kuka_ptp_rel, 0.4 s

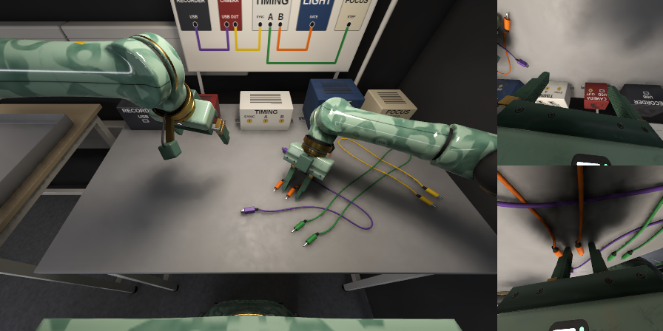R joints 82 38 -88 94 137 -97 -59, 425 -120 16, -41 33 -85, -63 -78 0, 31. L joints 113 38 -99 121 101 -90 97, 496 112 157, 41 -10 -90, 26 97 1, 110. Torso joints 285. Base. Head 0 52. Camera 163 0 463, 61 0 -79, 0 -100 0

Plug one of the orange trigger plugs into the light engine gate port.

R: PTP_REL {A1 -0.03, A2 -0.01, A3 0.02, A4 -0.09, A5 0.10, A6 -0.05, A7 -0.11}
R: GRIP(0.0)
